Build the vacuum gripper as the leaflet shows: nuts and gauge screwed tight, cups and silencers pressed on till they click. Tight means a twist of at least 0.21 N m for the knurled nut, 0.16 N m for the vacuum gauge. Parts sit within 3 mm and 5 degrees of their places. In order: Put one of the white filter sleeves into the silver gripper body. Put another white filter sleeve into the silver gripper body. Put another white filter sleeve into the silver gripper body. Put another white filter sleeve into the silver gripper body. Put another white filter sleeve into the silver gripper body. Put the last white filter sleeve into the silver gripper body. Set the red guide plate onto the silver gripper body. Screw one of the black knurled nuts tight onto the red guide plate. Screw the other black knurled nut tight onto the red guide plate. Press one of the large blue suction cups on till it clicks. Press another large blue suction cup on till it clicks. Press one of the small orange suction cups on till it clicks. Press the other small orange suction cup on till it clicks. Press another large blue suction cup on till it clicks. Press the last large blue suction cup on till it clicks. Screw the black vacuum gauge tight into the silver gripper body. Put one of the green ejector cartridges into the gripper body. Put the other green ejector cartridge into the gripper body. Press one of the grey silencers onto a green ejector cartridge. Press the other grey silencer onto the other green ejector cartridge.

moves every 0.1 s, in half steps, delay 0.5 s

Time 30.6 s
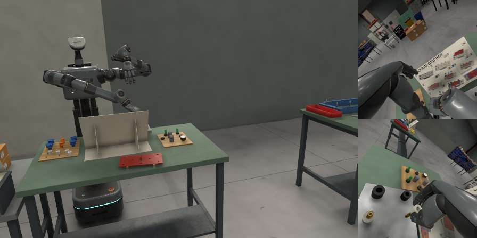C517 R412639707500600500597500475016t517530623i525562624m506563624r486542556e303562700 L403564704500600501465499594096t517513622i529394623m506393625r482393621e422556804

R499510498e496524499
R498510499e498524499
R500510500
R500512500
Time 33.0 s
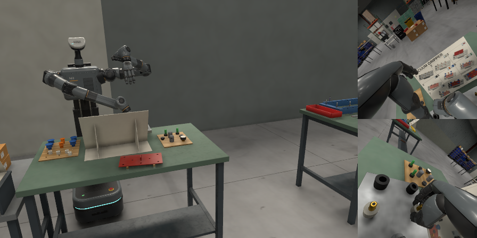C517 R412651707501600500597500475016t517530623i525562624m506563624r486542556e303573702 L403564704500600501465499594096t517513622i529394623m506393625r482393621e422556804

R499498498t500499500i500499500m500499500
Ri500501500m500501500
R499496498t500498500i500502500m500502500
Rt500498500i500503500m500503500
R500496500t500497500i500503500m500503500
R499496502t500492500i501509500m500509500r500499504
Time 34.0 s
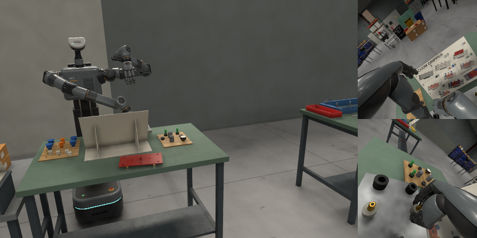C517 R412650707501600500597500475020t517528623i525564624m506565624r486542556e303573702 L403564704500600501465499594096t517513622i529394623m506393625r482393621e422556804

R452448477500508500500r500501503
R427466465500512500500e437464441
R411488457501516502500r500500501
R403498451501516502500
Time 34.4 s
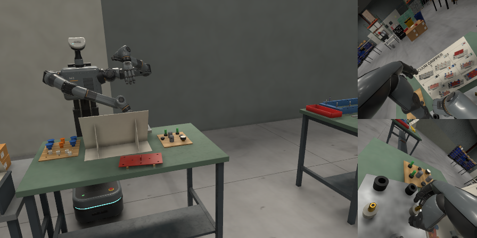C517 R412646707501600500597499475037t517520623i526573624m506574624r487540563e302570700 L403564704500600501465499594096t517513622i529394623m506393625r482393621e422556804

R403500453501516502500
R403500453501516502500e412490461
R403500453501516502500e416488468
R403502453501516502500e414486475
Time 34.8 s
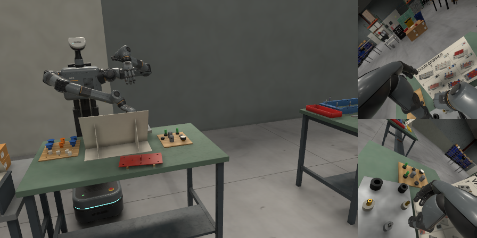C517 R403638702501600500595499470038t517520623i526574624m506574624r487540566e293565691 L403564704500600501465499594096t517513622i529394623m506393625r482393621e422556804

R403502453501516502500
R403502453501518502500
R403500453501518502500
R403500453501516502500e413484496
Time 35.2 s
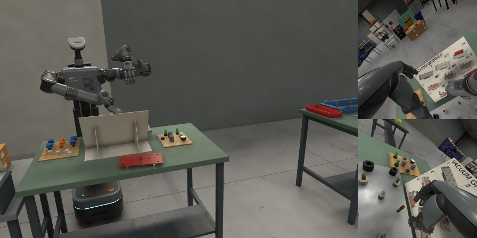C517 R380637691501600500590499457038t517520623i526574624m506574624r487540567e270562679 L403564704500600501465499594096t517513622i529394623m506393625r482393621e422556804

R405500452501516502500e416482505
R405500452501516502500e415482510
R404500455501516502500
R406498454500516500500
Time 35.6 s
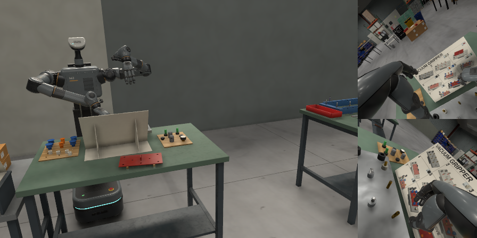C517 R362637682501600500585499447038t517520623i526574624m506574624r487540567e255561676 L403564704500600501465499594096t517513622i529394623m506393625r482393621e422556804

R406502454500516500500
R408514454501516502500e431492528
R410528455501516502500e441492527
R413536457501514502500
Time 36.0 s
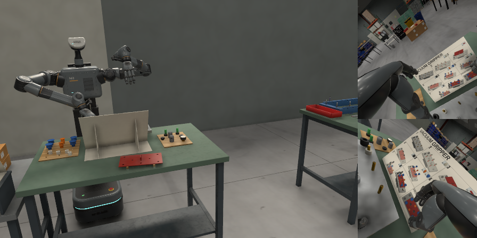C517 R339637670500600500577500436038t517520623i526574624m506574624r487540567e231557678 L403564704500600501465499594096t517513622i529394623m506393625r482393621e422556804

R412540455500514500500
R413542457500516500500
R413540458500516500500
R420534461500514500500
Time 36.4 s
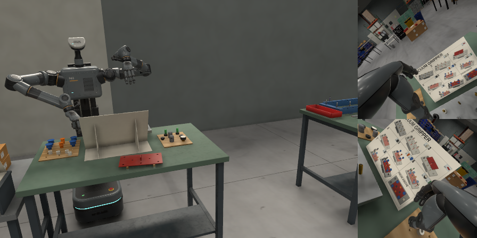C517 R318639660500600500568500427038t517520623i526574624m506574624r487540567e215556684 L403564704500600501465499594096t517513622i529394623m506393625r482393621e422556804

R427532465500512500500
R442530471501510502500e483500513
R454526476501508502500e488504510
R468524482498506501500e493504504
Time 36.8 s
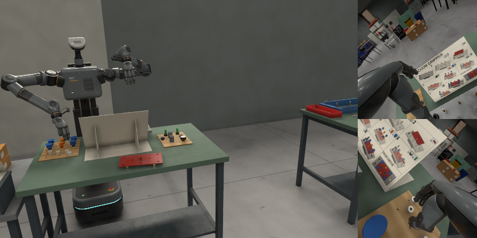C517 R300647650500600500560500420038t517520623i526574624m506574624r487540567e205558690 L403564704500600501465499594096t517513622i529394623m506393625r482393621e422556804

R478524490500504500500e496508501
R491514496500502500500
hold
R502498499
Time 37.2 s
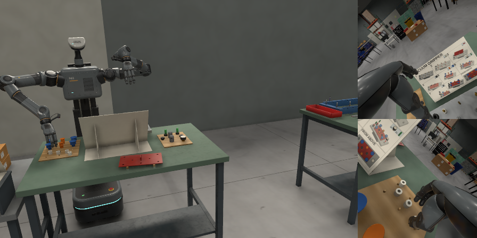C517 R285654643500600500553501415038t517520623i526574624m506574624r487540567e200559694 L403564704500600501465499594096t517513622i529394623m506393625r482393621e422556804

hold
hold
hold
R501514504
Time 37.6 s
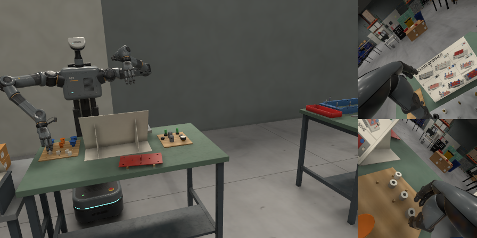C517 R281658641500600500551501414038t517520623i526574624m506574624r487540567e200560694 L403564704500600501465499594096t517513622i529394623m506393625r482393621e422556804

R502528506
R501530504
R501524502499500498500
R501516502
hold
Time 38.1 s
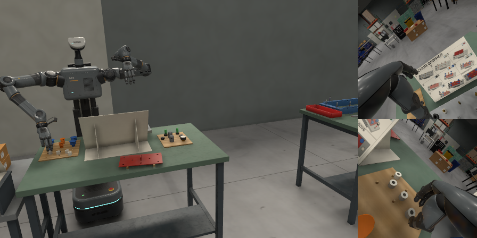C517 R281659641500600500550500414038t517520623i526574624m506574624r487540567e200561694 L403564704500600501465499594096t517513622i529394623m506393625r482393621e422556804

hold
hold
Rt500505500i500495500m500495500
Rt500510500i499490500m500489500
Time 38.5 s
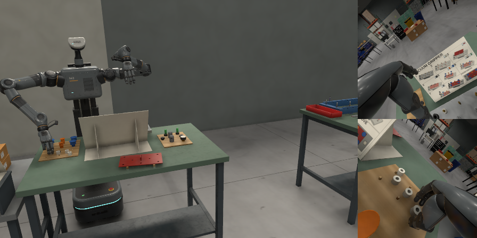C517 R282664642500600500551500414038t517520623i526574624m506574624r487540567e201565694 L403564704500600501465499594096t517513622i529394623m506393625r482393621e422556804

Rt500511500i499489500m500488500
Rt500510500i499490500m500490500
Rt500502500i500496500m500495500
Rt500499500i500501500m500499500
Rt501503498i500499499m500498498r500500499
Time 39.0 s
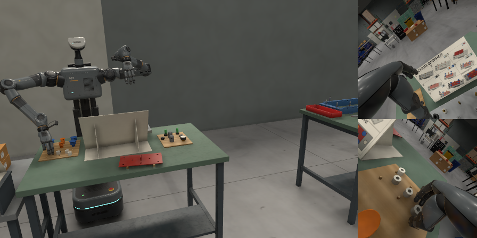C517 R282664642500600500551500414034t517522623i526572624m506572624r487540567e201565694 L403564704500600501465499594096t517513622i529394623m506393625r482393621e422556804

Rt501509498i500497499m500496498r500500497
Rt501508498m500497498
Rt500505499i500498500r500500497
Rt500505499r500500497
Rt500506499i500497499m500496499r500500497
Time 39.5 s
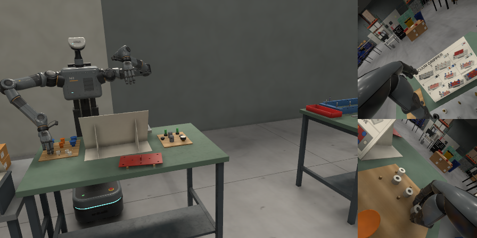C517 R282664642500600500551500414019t517528624i525563625m506563625r487540567e201565694 L403564704500600501465499594096t517513622i529394623m506393625r482393621e422556804

Rt500507499i500496499m500495499r500500497
Rt500508498r500500497
Ri500496499m500495498
R500488500t500509498m500494498r500501497
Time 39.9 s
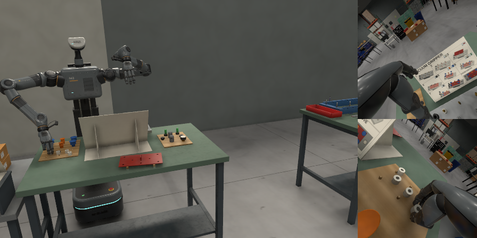C517 R282664642500600500551500414017t517529623i525563625m506563624r487540563e201565694 L403564704500600501465499594096t517513622i529394623m506393625r482393621e422556804

R502468501i500495499
R517456514500498500500
R541454534500494500500t501510498r500501499
R562462551501490502500t501510497e515486485
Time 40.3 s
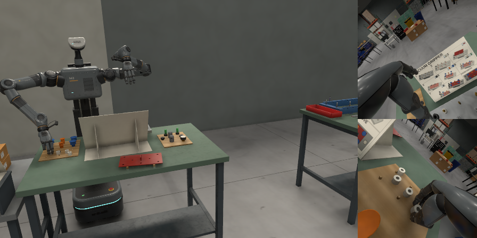C517 R282664642500600500551500414016t517529623i525562624m506562625r487540560e201565694 L403564704500600501465499594096t517513622i529394623m506393625r482393621e422556804

R575470559501488502500r500501499e526492476
R581478564500488500500t501511497e532504474
R581480564500488500500r500501500e538508472
R581478564500488500500i500495498m500494497
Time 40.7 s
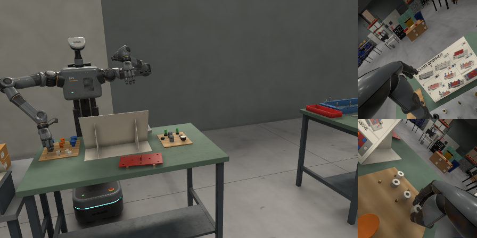C517 R283659643501600500551500414016t517529623i525562624m506562625r487541557e200562694 L403564704500600501465499594096t517513622i529394623m506393625r482393621e422556804

R581476564500488500500
R581480566500488500500
R581478566500486500500e562512470
R581478564500488500500e566506470
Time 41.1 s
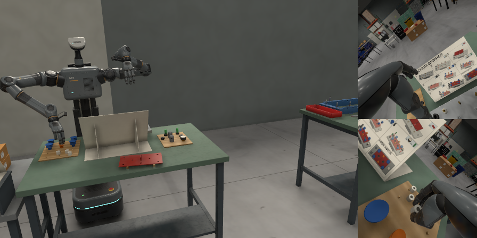C517 R298652655500600500558500418016t517530623i525562625m506562625r486542556e205560690 L403564704500600501465499594096t517513622i529394623m506393625r482393621e422556804

R579478565502488499500e576508474
R581478564502488499500e579510477
R581478564500488500500e582508481
R581480566500488500500e585510486
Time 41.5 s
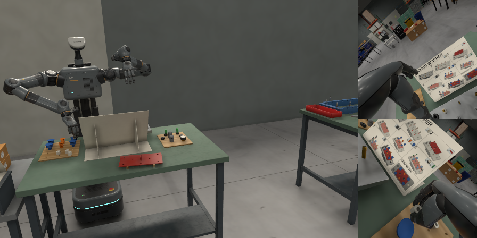C517 R316647670500600500565500424016t517529623i525561624m506562624r486543557e215564684 L403564704500600501465499594096t517513622i529394623m506393625r482393621e422556804

R581482566499488498500e587510492
R581486564500488500500e589508497
R581486566500486500500e590506503
R582488568500486500500e590506509
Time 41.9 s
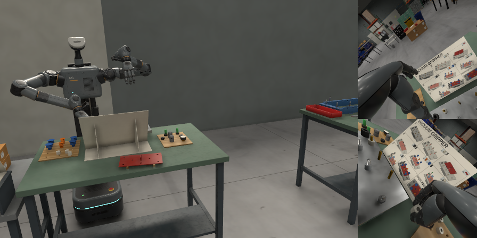C517 R333642684500600500572500430016t517529623i525561624m506562624r486543557e231565678 L403564704500600501465499594096t517513622i529394623m506393625r482393621e422556804

R581492566499488498500e588510516
R578492563499488498500e585506521
R570496557500490500500
R559498547502492499500
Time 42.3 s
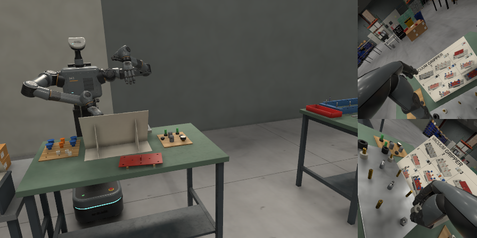C517 R353638700499600500579500438016t517530623i525561624m506562624r486543557e256568677 L403564704500600501465499594096t517513622i529394623m506393625r482393621e422556804

R549500540501492498500
R538504531499494498500
R527510521499496498500
R514512513
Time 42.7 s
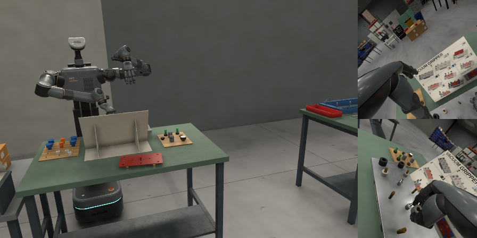C517 R368637712500600499584500445016t517530623i525561624m506562624r486543557e271569680 L403564704500600501465499594096t517513622i529394623m506393625r482393621e422556804

R504506505500498500500
R500502500
hold
hold
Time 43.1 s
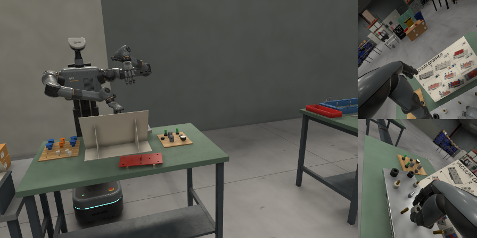C517 R380637722500600500587500450016t517530623i525561624m506562624r486543557e283571686 L403564704500600501465499594096t517513622i529394623m506393625r482393621e422556804

R501502502
R499506504
R499508504e505498503
R499510502
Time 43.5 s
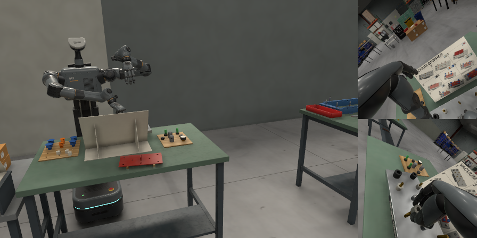C517 R382639723500600500587500451016t517530623i525561624m506562624r486543557e284572687 L403564704500600501465499594096t517513622i529394623m506393625r482393621e422556804

R500510500
R500512500
R500512500
R500512500
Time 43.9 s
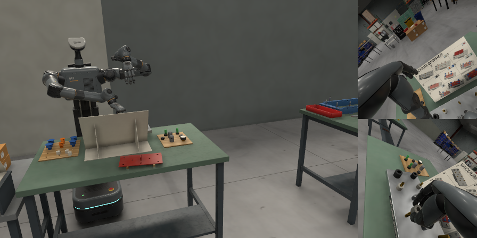C517 R382640724500600500587500451016t517530623i525561624m506562624r486543557e284572687 L403564704500600501465499594096t517513622i529394623m506393625r482393621e422556804

R499510498
R499510498
R500510500
R500510500
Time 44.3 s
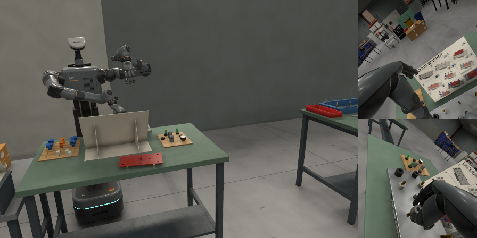C517 R382642724500600500587500451016t517530623i525561624m506562624r486543557e285573687 L403564704500600501465499594096t517513622i529394623m506393625r482393621e422556804

R500512500
R500512500
R500512500
R500510500
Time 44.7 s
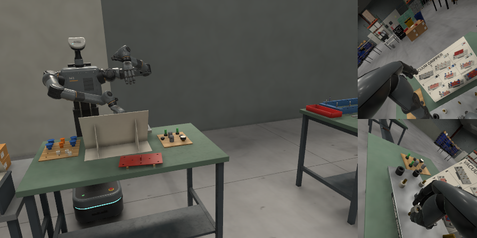C517 R382645724500600500587500451016t517529623i525561624m506562624r486543557e285575688 L403564704500600501465499594096t517513622i529394623m506393625r482393621e422556804

R500510500
R500510500
R500512500
R500512500
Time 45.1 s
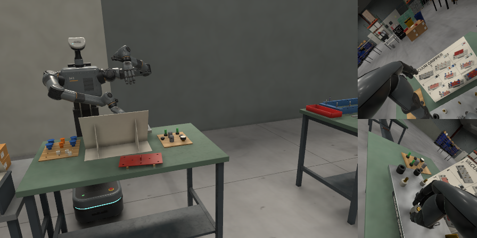C517 R382647724500600500587500451016t517529623i525561624m506562624r486543557e285576688 L403564704500600501465499594096t517513622i529394623m506393625r482393621e422556804

R499512498
R499512498
R500508500
R500500500
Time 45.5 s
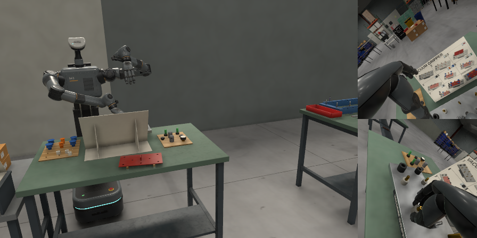C517 R382650724500600500587500451016t517529623i525561624m506562624r486543557e285577689 L403564704500600501465499594096t517513622i529394623m506393625r482393621e422556804

hold
hold
hold
hold
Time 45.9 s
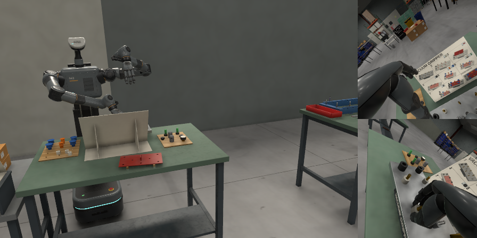C517 R382651724500600500587500451015t517529623i525561624m506562624r486543557e285579689 L403564704500600501465499594096t517513622i529394623m506393625r482393621e422556804

hold
R499500498t501508498i500497499m500496499
R499498498t500502500i500499500m500499500
Rt500499500i500501500m500501500
R500496500t500498500i500501500m500501500
